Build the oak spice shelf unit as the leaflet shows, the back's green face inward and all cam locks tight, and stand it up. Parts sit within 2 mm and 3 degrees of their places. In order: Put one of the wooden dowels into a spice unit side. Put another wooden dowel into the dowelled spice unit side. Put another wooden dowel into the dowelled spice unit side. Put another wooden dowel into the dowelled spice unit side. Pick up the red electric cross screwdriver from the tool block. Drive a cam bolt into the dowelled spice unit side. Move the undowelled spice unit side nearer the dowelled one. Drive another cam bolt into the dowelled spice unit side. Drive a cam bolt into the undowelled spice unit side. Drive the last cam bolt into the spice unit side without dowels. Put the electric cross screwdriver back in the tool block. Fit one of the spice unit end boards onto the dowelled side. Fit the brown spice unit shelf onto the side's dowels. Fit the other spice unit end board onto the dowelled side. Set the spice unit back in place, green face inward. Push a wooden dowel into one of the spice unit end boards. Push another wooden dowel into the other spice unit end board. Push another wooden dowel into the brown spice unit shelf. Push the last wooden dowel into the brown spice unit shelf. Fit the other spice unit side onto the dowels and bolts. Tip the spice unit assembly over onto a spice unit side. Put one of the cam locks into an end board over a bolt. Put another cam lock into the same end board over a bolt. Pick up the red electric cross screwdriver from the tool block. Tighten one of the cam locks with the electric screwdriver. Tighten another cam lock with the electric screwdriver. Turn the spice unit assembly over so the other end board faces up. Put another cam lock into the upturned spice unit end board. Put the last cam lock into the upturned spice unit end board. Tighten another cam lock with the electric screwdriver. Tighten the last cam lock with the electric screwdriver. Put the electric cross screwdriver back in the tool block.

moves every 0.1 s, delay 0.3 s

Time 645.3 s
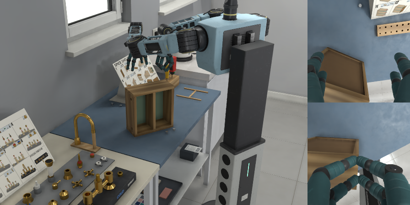C525 R516680742500600500584500554000t519492628i519502626m481505627r481494627e588612762 L475680758500600501562499578112t519566631i519434631m481434631r481566631e482629682

R556470542t500510495i500487493m500485492r500514492 L491459460512537507500
R556470543t500522487i500471479m500470479r500530479 L488469455513538506500
R556470543t500526484i500466472m500466472r500534473 L486480449514538503500
R556470543t500518489i500475481m500474480r500526481 L484489444514538501500
R556470543t500511494i500483489m500482488r500518488 L483495441514537500500
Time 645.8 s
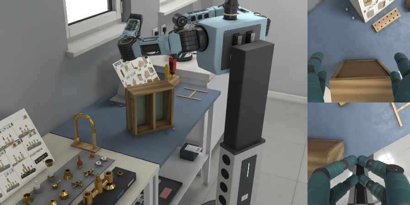C525 R537668759499600500584501554000t519492628i519503627m481505627r481494627e609606775 L471662745494598520592498539112t519566631i519434631m481434631r481566631e472625661

R557470542t500505498i500492496m500491495r500509495 L483500441514538499500
R557470543t500499501i500501501m500499500r500500501 L483505442515538498500
R557470543t500496502i500505502m500504502r500496502e549492494 L484512447515537497500
R557470544i500505502 L484522453514537495500
R556471544i500503501 L485533459513537493500
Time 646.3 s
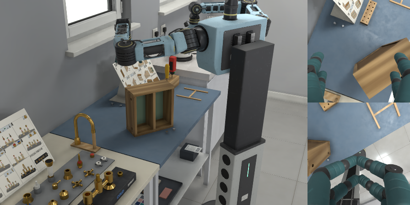C525 R559656778499600500584501554000t519492628i519503627m481505627r481494627e635602780 L465659722509591540599497484112t519566631i519434631m481434631r481566631e471620627

R556471544t500510495i500486492m500485492r500515492 L486543464512537491500
R553471542t500521488i500471480m500470479r500530480 L487547468512536490500
R551473539t500525484i500467473m500466472r500534472 L489547471511534490500
R544477533t500518490i500476482m500474480r500526481 L495542476509529492500
R534482525t500511494i500484489m500482488r500518488 L502535485506521495500e494521522
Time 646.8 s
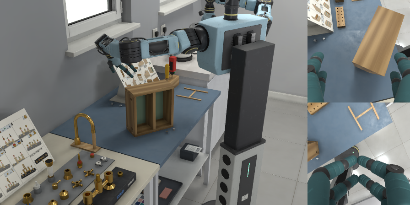C525 R583643796499600500584501554000t519492628i519503626m481505628r481494627e655600777 L459671703541580544575498434112t519566631i519434631m481434631r481566631e476614614

R523489515t500505498i500493496m500490495r500509495 L509528494503513497500
R513494507t500498501i500502501m500499500r500499500 L513522501
R506497502t500496503i500506503m500504502r500496502 L513516504
Rt500496502
Rt500502499i500497499m500496498r500505498 L504503501500500501500
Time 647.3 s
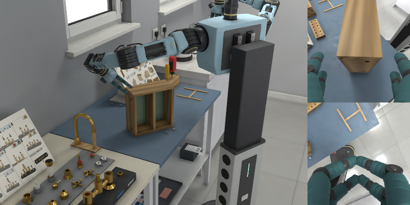C525 R597635808499600500584501554000t519492628i519503626m481505627r481494627e663600774 L459687696563570535548500413112t519566631i519434631m481434631r481566631e474623622

Rt500515491i500479486m500478486r500522486
Rt500525483i500466472m500466472r500534472
Rt500521487i500472477m500470476r500530476
Rt500514492i500480486m500478484r500522485
Rt500507497i500489493m500486492r500514492
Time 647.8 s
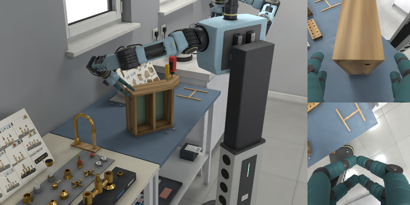C525 R598635809500600500584500554000t519492628i519503626m481505627r481494627e663600773 L461690697563570534548500412112t519566631i519434631m481434631r481566631e473625623

Rt500501500i500497499m500495498r500505498
R500500499t500495503i500506503m500504502r500495502 L500499500
Ri500506503m500504502r500496502
hold
Rt500510495i500487493m500486492r500515493
Rt500522488i500471480m500470479r500530480
Rt500526483i500466472m500466471r500534472
Rt500518490i500475482m500474481r500526481
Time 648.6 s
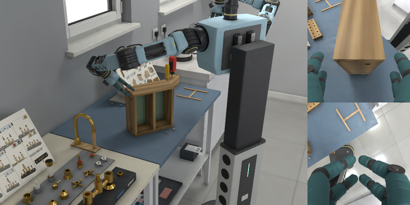C525 R597635809500600500584500554004t519488630i519508628m481508629r481491629e663600774 L461690697562570534548500412112t519566631i519434631m481434631r481566631e473625623

Rt500511494i500484489m500482488r500518488
Rt500505498i500492496m500491495r500509495
Rt500498501i500501501m500499500r500499500
Rt500496502i500506503m500504502r500496502
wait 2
Rt500510495i500486492m500485492r500515492
Rt500521488i500471479m500470479r500530479
Rt500526484i500466472m500466472r500534472
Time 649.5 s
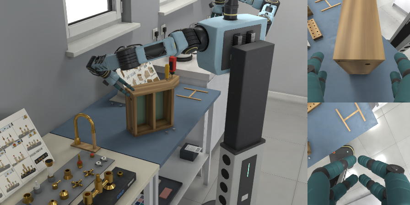C525 R597635809500600500584500554002t519489630i519507628m481508629r481491629e663600774 L461690697562570534548500412112t519566631i519434631m481434631r481566631e473625623

Rt500518490i500475482m500474480r500527481
Rt500512494i500483489m500482488r500518488
Rt500505498i500492496m500491495r500510495
Rt500499501i500501501m500501500r500501500
Rt500496502i500505503m500504502r500496502
hold
Rt500499500i500500499m500498500r500501500
Rt500513493i500482488m500481488r500519488
Rt500524485i500468475m500467474r500532475 L505504501
Rt500523485i500469475m500468473r500532474 L511509503
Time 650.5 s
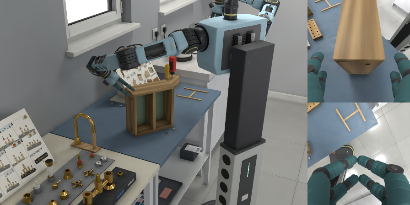C525 R597635809500600500584500554001t519489630i519506628m481508629r481492628e663600774 L461690697562570534548500412112t519566631i519434631m481434631r481566631e473625623

Rt500516491i500478484m500476482r500524483 L515514505
Rt500510495i500486491m500484489r500516490 L516515506
Rt500504499i500495497m500493496r500507496 L515514506
Rt500497502i500504502m500502501r500498501 L513513506
Rt500496502i500506503m500504502r500496502 L512512505
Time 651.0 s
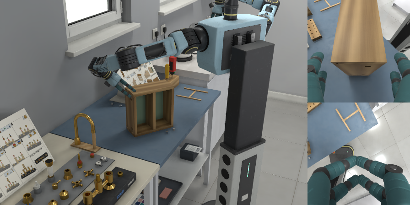C525 R597635809500600500584500554000t519492628i519502625m481504627r481495627e663600774 L463693698562570534548500412112t519566631i519434631m481434631r481566631e474625623

L511511505
Rt500506497i500493496m500492495r500508496 L509508503
Rt500518490i500475484m500475483r500524484
Rt500526483i500465472m500466471r500533472
Rt500520488i500473480m500473479r500527479
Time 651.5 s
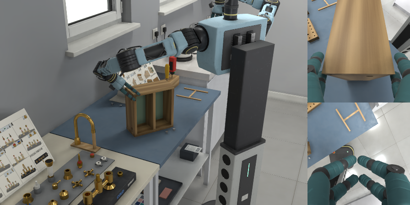C525 R597635809500600500584500554002t519488630i519507628m481508628r481491628e663600774 L469699701563570534548500412112t519566631i519434631m481434631r481566631e474628624

Rt500513493i500481487m500481487r500519487
Rt500507497i500490494m500489494r500510494
Rt500501501i500499500m500498500r500502500
Rt500496502i500506503m500504503r500496503 Lm500501500
Lm500501499
hold
Rt500508496i500489494m500489494r500512494 Lt500497501i500503500m500504500r500497500
Rt500520489i500473482m500473482r500527482 Lt500494500i500505499m500506500r500495499
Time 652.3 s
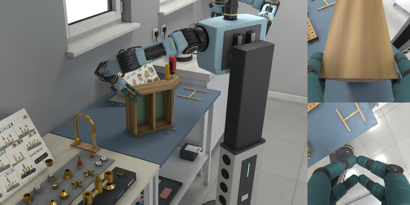C525 R597635809500600500584500554000t519490629i519505627m481507628r481492628e663600774 L470700701562570534548500412112t519566631i519434631m481434631r481566631e474628625

Rt500526484i500465472m500466471r500535471 Li500501500m500504501r500496500
Rt500519489i500473480m500472479r500528479 Lt500498500m500502501r500501500
Rt500513493i500482488m500480487r500520487 Lt500491503i500517504m500518504r500484504
Rt500507497i500490494m500489493r500511493 Lt500477505i500540505m500540504r500462505
Rt500500501i500499499m500498499r500502499 Lt500464503i500558498m500559497r500443498
Rt500496502i500505502m500504502r500496502 Lt500464502r500445498
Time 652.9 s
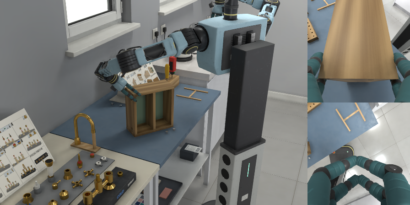C525 R597635809500600500584500554000t519493628i519502626m481504627r481495627e663600774 L470700701562570534548500412111t519562630i519435631m481436630r481563631e474628625

Ri500505502m500504502
Lm500556497
Rt500508496i500490495m500489494r500512494
Rt500520489i500474483m500473482r500527482
Rt500526484i500465473m500465472r500535472
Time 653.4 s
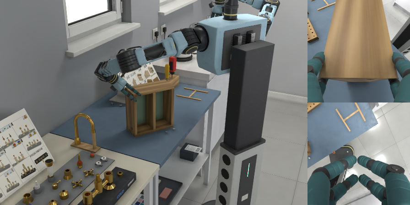C525 R597635809500600500584500554001t519489630i519506628m481508628r481491629e663600774 L470700701562570534548500412105t519560632i519439632m481439631r481560632e474628625

Rt500519489i500474481m500473480r500527480
Rt500512494i500482489m500481488r500519488
Rt500506497i500491495m500490494r500510494
Rt500500501i500500501m500499500r500501500
Rt500496502i500505502m500504502r500496502
Rm500504502
L503497500499500501500
Rt500508496i500489494m500488494r500512494 L504493501498499503500
Rt500520489i500473482m500473482r500527482 L505490501498499504500
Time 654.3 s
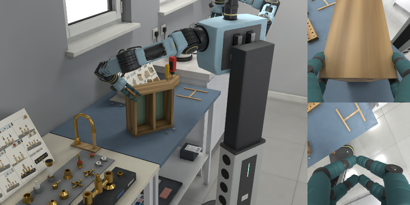C525 R597635809500600500584500554000t519490629i519504628m481506628r481492628e663600774 L470700701562570534548500412105t519560632i519439632m481439631r481560632e474628625

Rt500526483i500466472m500465471r500535471 L505486502498500505500
Rt500520488i500473480m500472479r500528479 L504482502497500506500
Rt500513493i500481488m500480487r500520487 L503478501495500508500
Rt500507497i500490495m500489494r500511494 L502471500494500511500
Rt500501500i500499500m500498499r500502499 L501466499492500514500
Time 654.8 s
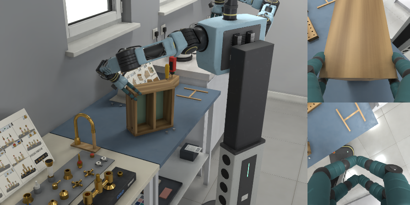C525 R597635809500600500584500554000t519493628i519502626m481504627r481495627e663600773 L471698702560573533548500412105t519560632i519439632m481439631r481560632e474626623

Rt500496502i500505502m500504502r500496502 L499464498491500516500
Ri500505502 L497465497491500517500
L495469496490500518500
Rt500508496i500489494m500489494r500512494 L494471496490500518500
Rt500520489i500473482m500473482r500527482 L495476496490499518500
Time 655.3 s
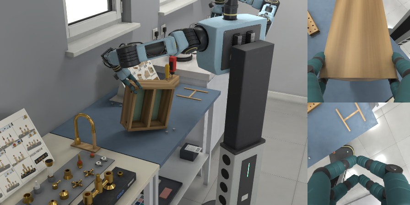C525 R597635809500600500584500554000t519491629i519504627m481506628r481493628e663600773 L471688702547585525548500412105t519560632i519439632m481439631r481560632e474621620

Rt500526483i500465472m500466471r500535472 L497479497491499517500
Rt500520488i500473480m500472479r500528479 L502483499491500517500
Rt500513493i500481488m500480487r500520487 L507486501490500517500
Rt500507497i500490494m500489494r500511494 L514490506490500518500
Rt500501500i500499499m500498499r500502499 L520493510490500518500
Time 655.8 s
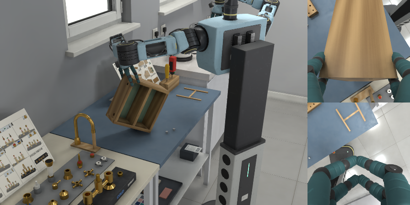C525 R597635809500600500584500554000t519492628i519502626m481504627r481495627e663600773 L468678701522597512548500412105t519560632i519439632m481439631r481560632e474618619

Rt500496502i500505502m500504502r500496502 L531497515490500518500e492517538
Ri500505502r500496502 L540501520490500518500t499465502r501447498e492520548
L548505524490500518500e495524561
Rt500508496i500490495m500488494r500512494 L551510526490501518500e500527569
Rt500520489i500474482m500473482r500528482 L552515526490501518500e506522575
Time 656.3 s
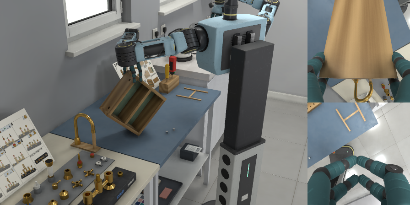C525 R597635809500600500584500554000t519491629i519504627m481506628r481493628e663600773 L473676703497600498548500412105t519560632i519439632m481439631r481560632e472622627

Rt500526483i500465472m500466471r500535471 L552520526490501518500e512513580
Rt500519489i500473480m500472479r500528479 L548523523491501517500e517503578
Rt500513494i500481488m500480487r500520487 L542525520491500516500e522497573
Rt500507497i500490494m500489493r500511493 L531523514493500513500e522494558
Rt500500501i500499500m500498499r500502499 L521520509495501510500e520493544
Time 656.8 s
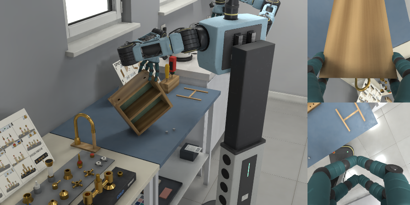C525 R598635809500600500584500554000t519493628i519502626m481504627r481495627e663600774 L493680715471595484548500412105t519560632i519439632m481439631r481560632e472630656

Rt500496502i500505503m500504502r500496502 L513517504496501507500e516494531
Ri500505502m500504502 L509515502497500506500e515497525
R498498497 L510511503497500505500e515498523
Rt500508496i500489494m500488494r500512494 L513510504498500504500e516499522
Rt500520489i500473482m500473482r500527482 L513510504498500504500e516500520
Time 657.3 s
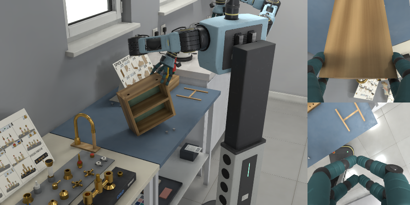C525 R598635809500600500584500554000t519490629i519504627m481506628r481493628e663600774 L507688722454585475548500412105t519560632i519439632m481439631r481560632e480629680

Rt500526483i500465472m500465471r500535471 L513510504498500504500i501556498m501556497r501448498e516499519
Rt500520488i500473480m500472479r500528479 L511513503498500504500e517499519
Rt500513493i500481488m500480487r500520487 L511513503498500504500e518499519
Rt500507497i500490495m500489494r500511494 L510513503498500504500e519500518
Rt500501500i500499500m500498499r500502499 L509513503498500504500e519500517
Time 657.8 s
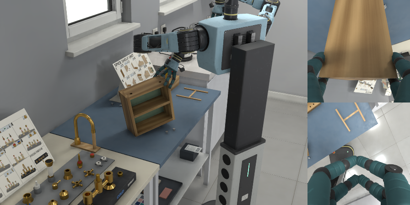C525 R598635809500600500584500554000t519493628i519502626m481504627r481495627e663600773 L512693725448580471548500412105t519559632i519439632m481439631r481560632e487628690

Rt500496502i500505502m500504502r500496502 L508512503498500504500e520502516
Ri500505502 L508513502498500504500e520502515
L508512502498500504500e520502514
Rt500508496i500490494m500489494r500512494 L509511502498500504500e520501513
Rt500520489i500473482m500473482r500527482 L506508501e515502509
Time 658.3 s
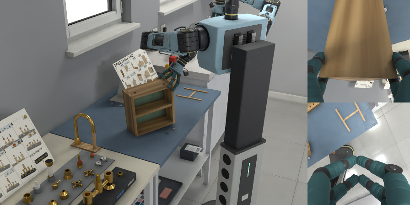C525 R598635809500600500584500554000t519490629i519504627m481506628r481493628e663600773 L517698728442575468548500412105t519559632i519439632m481439631r481560632e495628698

Rt500526483i500465471m500466471r500535471 Le508501505
Rt500519488i500473480m500472479r500528479
Rt500513493i500481488m500480487r500520487
Rt500507497i500490494m500489494r500511494
Rt500501500i500499499m500498499r500502499 L499500498t499464502i501556498m501556497r501449499
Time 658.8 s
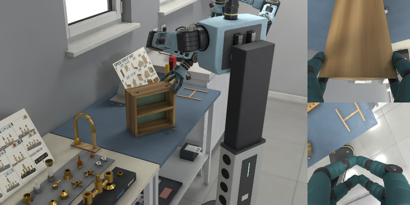C525 R598635809500600500584500554000t519493628i519502626m481504627r481495627e663600774 L520702729438570466548500412105t519559632i519439632m481439631r481560632e503629703

Rt500496502i500505502m500504502r500496502
Ri500505502
hold
Rt500509496i500488494m500487493r500513493
Rt500521488i500472481m500472480r500528481
Rt500526483i500466472m500466471r500534472
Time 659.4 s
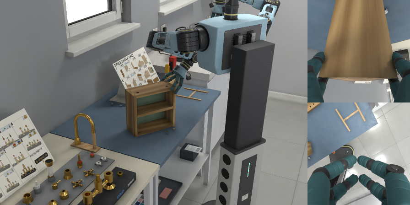C525 R598635809500600500584500554001t519489630i519506628m481508629r481491629e663600773 L520702729438570466548500412105t519559632i519439632m481439631r481560632e503629703

Rt500519489i500474481m500473480r500527480
Rt500512494i500482489m500481488r500519488
Rt500506498i500491495m500490495r500510495
Rt500500501i500500501m500499500r500501500
Rt500496502i500505502m500504502r500496502
Ri500505502
Rt500499500i500502500m500501500r500499500
Rt500512494i500483490m500483490r500518490
Rt500523486i500469477m500468477r500532477 Li501556498m501556497r501449499
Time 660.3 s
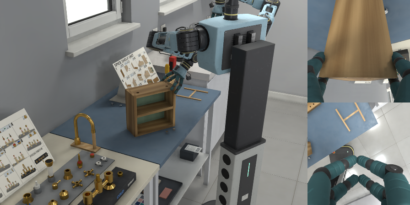C525 R598635809500600500584500554000t519490630i519505628m481507628r481492628e663600773 L520702729438570466548500412105t519559632i519439632m481439631r481560632e503629703

Rt500524484i500468473m500467472r500533473 Li501556498m501556497r501449499
Rt500518489i500476482m500474481r500526481 Li501556498m501556497r501450499
Rt500511494i500484490m500482489r500518489
Rt500505498i500493496m500491495r500509495
Rt500498501i500502501m500501500r500499500
Rt500496502i500506503m500504502r500496502
Li501556498m501556497r501450499
Rt500502499i500498498m500496498r500504498 Li501556498m501556497r501450499
Rt500515491i500479486m500478486r500522486 Li501556498m501556497r501450499
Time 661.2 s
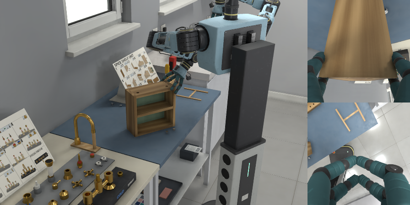C525 R598635809500600500584500554000t519491629i519503626m481505627r481493627e663600773 L520702729438570466548500412105t519559632i519439632m481439631r481560632e503629703

Rt500525484i500467473m500466473r500534473 Li501556498m501557497r501450499
Ri500471476 Li501556498m501557497r501450499
Rt500515491i500479485m500476483r500524483 Li501556498m501557497r501450499
Rt500509495i500487492m500484490r500516490 Li501556498m501557497r501450499
Rt500503499i500495498m500493496r500507496 Li501556498m501557497r501450499
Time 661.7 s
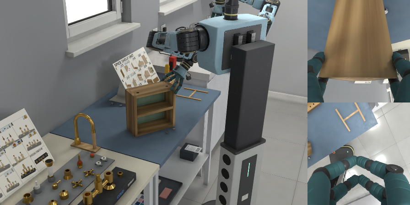C525 R598635809500600500584500554000t519491628i519502625m481505627r481494627e663600773 L520702729438570466548500412105t519559632i519439632m481439631r481560632e503629703

Rt500497502i500505502m500502501r500498501 Li501556498m501557497r501450499
Rt500495502i500507503m500504502r500496502 Li501556498m501557497r501450499
Rt500496502 Li501556498m501557497r501450499
Rt500505498i500494498m500494497r500506497 Li501556498m501557497r501450499
Rt500518491i500476486m500477485r500523485 Lt499463502i501556498m501557497r501450499
Rt500527483i500465472m500465471r500535472 Li501556498m501557497r501450499
Rt500520488i500472479m500471478r500529479 Li501556498m501557497r501450499
Rt500514493i500481487m500479486r500521487 Li501556498m501557497r501450499
Rt500508497i500489494m500488493r500513493 Li501556498m501557497r501451499
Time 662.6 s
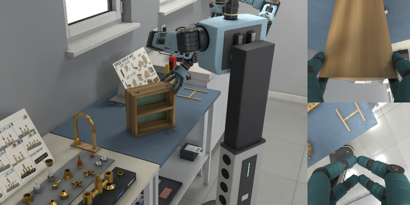C525 R598635809500600500584500554000t519492628i519503626m481505627r481494627e663600773 L520702729438570466548500412105t519559632i519439632m481439631r481560632e503629703

Rt500501500i500498499m500497499r500504499 Li501556498m501557497r501451499
Rt500496502i500506503m500505502r500496502 Li501556498m501557497r501451499
Rm500504502r500496502 Li501556498m501557497r501451499
Li501556498m501557497r501451499
Rt500509496i500488494m500487494r500513494 Li501556498m501557497r501451499
Rt500521488i500473481m500471481r500529481 Li501556498m501557497r502451499
Rt500526483i500466472m500466471r500535472 Li501556498m501557497r502451499
Rt500519489i500474481m500473480r500527480 Li501556498m501557497r502451499
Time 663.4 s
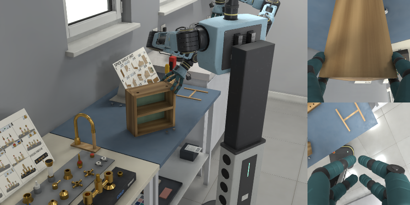C525 R598635809500600500584500554002t519488630i519507628m481508629r481491628e663600773 L520702729438570466548500412105t519559632i519439632m481439631r481560632e503629703

Rt500512493i500482488m500481487r500519487 Li502556498m501557497r502451499
Rt500506498i500491495m500490494r500510494 Li502556498m501557497r502451499
Rt500499501i500500501m500499500r500501500 Li502556498m501557497r502451499
Rt500496502i500506503m500504502r500496502 Li502556498m502557497r502451499
Li502556498m502557497r502451499
Ri500504501 Li502556498m502557497r502451499
Rt500509496i500488493m500487493r500513493 Li502557498m502557497r502451499
Rt500521488i500472480m500471480r500529480 Li502557498m502557497r502451499
Rt500526483i500465472m500466471r500534472 Li502557498m502557497r502451499
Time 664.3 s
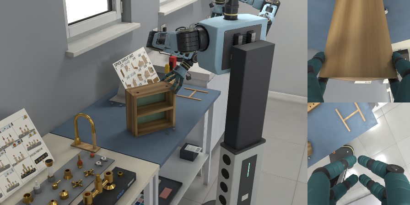C525 R598635809500600500584500554002t519489630i519507629m481508629r481491629e663600773 L520702729438570466548500412105t519559632i519439632m481439631r481560632e503629703

Rt500519489i500474481m500473479r500527480 Li502557498m502557497r502451499
Rt500512494i500482489m500481488r500519488 Li502557497m502557497r502451499
Rt500506497i500491495m500490494r500510494 Li502557497m502557497r502451499
Rt500500501i500500501m500499500r500501500 Li502557497m502557497r502451499
Rt500496502i500505503m500504502r500496502 Li502557498m502557497r502451500
Ri500505502 Li502557498m502557497r502452500
Li502557497m502557496r502452499
Rt500509496i500488493m500487493r500513493 Li502557497m502557496r502452499
Rt500521489i500472481m500472481r500529481 Li502557498m502557497r502452500
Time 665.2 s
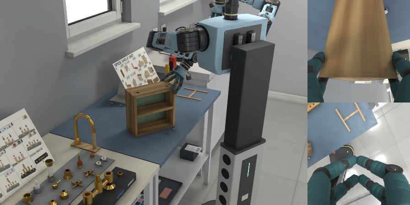C525 R598635809500600500584500554000t519490629i519504627m481506628r481492628e663600773 L520702729438570466548500412105t519559632i519439632m481439631r481560632e503629703

Rt500526483i500466472m500466471r500535472 Li502557498m502557497r502452500
Rt500520487i500472478m500471477r500529477 Li502557498m502557497r502452500
Rt500514491i500480486m500479485r500521485 Li502556498m502557497r502452500
Rt500508496i500488493m500487492r500513492 Li502556498m502557497r502452500
Rt500501500i500497499m500496498r500503498 Li502557498m502557497r502452500
Rt500496502i500506503m500504502r500495502 Li502557498m502557497r502452500
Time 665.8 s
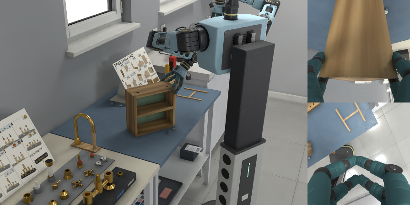C525 R598635809500600500584500554000t519492628i519502626m481505627r481494627e663600773 L520702729438570466548500412105t519560632i519439632m481439631r481560632e503629703

Rr500496502 Li502557498m502557497r502452500
Li502557498m502557497r502452500
Rt500507497i500491495m500490495r500510495 Li502557498m502557497r502452500
Rt500519490i500475483m500474483r500526483 Li502557498m502557497r502452500
Rt500526483i500465471m500465471r500535471 Li502557498m502557497r502452500
Rt500520488i500472479m500472478r500529479 Li502557498m502557497r502452500
Rt500513493i500481487m500480486r500521487 Li502557498m502557497r502452500
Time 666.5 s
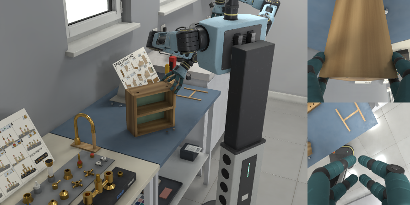C525 R598635809500600500584500554000t519490629i519506628m481507628r481492628e663600773 L520702729438570466548500412105t519560632i519439632m481439631r481560632e503629703

Rt500507497i500489494m500488493r500512493 Li502557498m502557497r502452500
Rt500501500i500498499m500497499r500503499 Lt499462502i502557498m502557497r502452500
Rt500496502i500505503m500505502r500496502 Li502557498m502557497r502452500
Ri500505502m500504502 Li502557498m502557497r502452500
Li502557498m502557497r502452500
Rt500508496i500490494m500488494r500512494 Li502557498m502557497r502452500
Rt500520489i500474482m500473482r500527482 Li502557498m502557497r502452500
Rt500526483i500466472m500465471r500535472 Li502557498m502557497r502452500
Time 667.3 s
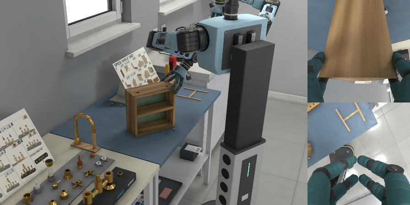C525 R598635809500600500584500554001t519489630i519506628m481508629r481491628e663600773 L520702729438570466548500412105t519560632i519439632m481439631r481560632e503629703

Rt500519488i500473480m500472478r500528479 Li502557498m502557497r502452500
Rt500513493i500481488m500480486r500520487 Li502557498m502557497r502452500
Rt500507497i500490495m500489493r500511494 Li502557498m502557497r502452500
Rt500500501i500499500m500498499r500502499 Li502557498m502557497r502453500
Rt500496502i500505503m500504502r500495502 Li502557498m502557497r502453500
Ri500505502 Li502557498m502557497r502453500
Li502557498m502557497r502453500
Rt500507497i500491495m500490495r500510495 Li502557498m502557497r502453500
Rt500519490i500475484m500474483r500526484 Li502556498m502557497r502453500
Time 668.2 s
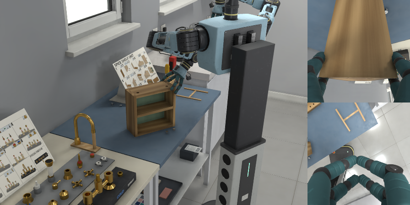C525 R598635809500600500584500554000t519490629i519504627m481506628r481493627e663600773 L520702729438570466548500412105t519560632i519439632m481439631r481560632e503629703

Rt500526483i500465472m500464471r500536472 Li502556498m502557497r502453500
Rt500519488i500473480m500471479r500529480 Li502557498m502557497r502453500
Rt500513493i500481488m500479487r500521488 Li502557498m502557497r502453500
Rt500507497i500490494m500488493r500512494 Li502556498m502557497r502453500
Rt500501500i500499500m500497499r500503499 Li502556498m502557497r502453500
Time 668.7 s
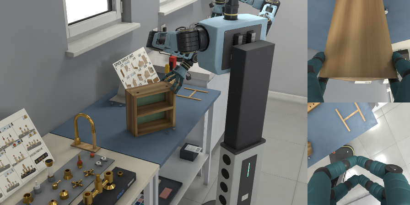C525 R598635809500600500584500554000t519492628i519503626m481505628r481494627e663600773 L520702729438570466548500412105t519560632i519439632m481439631r481560632e503629703

Rt500496502i500505503m500503502r500496502 Li502556498m502557497r502453500
Ri500505502m500503501 Li502556498m502557497r502453500
Li502556498m502557497r502453500
Rt500506498i500492496m500491496r500509496 Li502556498m502557497r502453500
Rt500518490i500476484m500475484r500525484 Li502556498m502557497r502453500
Rt500526483i500465472m500465471r500535471 Li502556498m502557497r502453500
Rt500521487i500472478m500470477r500530477 Li502556498m502557497r502453500
Rt500514492i500480486m500478485r500522485 Li502556498m502557497r502453500
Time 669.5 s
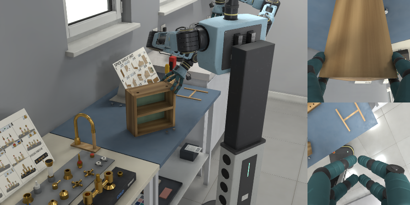C525 R598635809500600500584500554000t519491629i519504627m481506628r481493628e663600773 L520702729438570466548500412105t519560632i519439632m481439631r481560632e503629703

Rt500508496i500488493m500487492r500513492 Lt498462502i502556498m502557497r502453500
Rt500501500i500497499m500496498r500504498 Li502556498m502557497r502453500
Rt500496502i500505503m500504502r500496502 Li502556498m502557497r502453500
Ri500505502 Li502556498m502557497r502453500
Rm500503501 Li502556498m502557497r502453500
Rt500506497i500493496m500492496r500509496 Li502556498m502557497r502453500
Rt500518490i500476485m500476484r500525484 Li502556498m502557497r502453500
Rt500526483i500465472m500465471r500536471 Li502556498m502557497r502453500
Rt500521487i500471477m500469476r500531476 Li502556498m502557497r502454500
